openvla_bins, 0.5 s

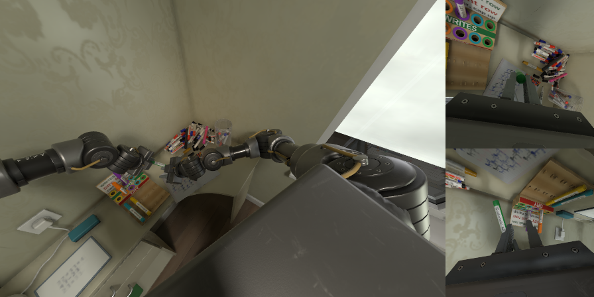R -278 113 695, -80 19 57, -4 93 -36, 27. L -334 60 680, -6 12 99, 51 -85 14, 17. Base. Camera 758, 0 -65 -76

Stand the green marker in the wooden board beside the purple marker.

104 169 120 98 163 151 63 108 140 115 99 72 161 0 128 128 128
